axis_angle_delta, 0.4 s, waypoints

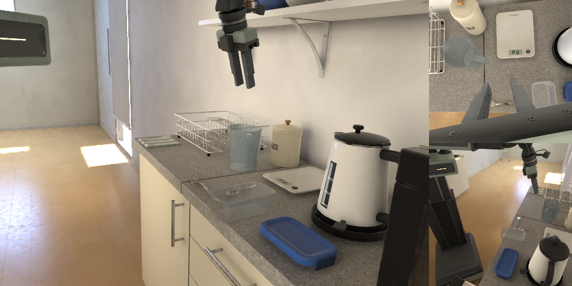R 440 601 317, 15 31 -94, 83 -56 -5, 35. Camera 650 -329 393, -29 92 -26, 95 31 3

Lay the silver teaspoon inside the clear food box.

position: 1.9 0.1 0.1; rotation: -0.05 -0.50 0.87 6.4
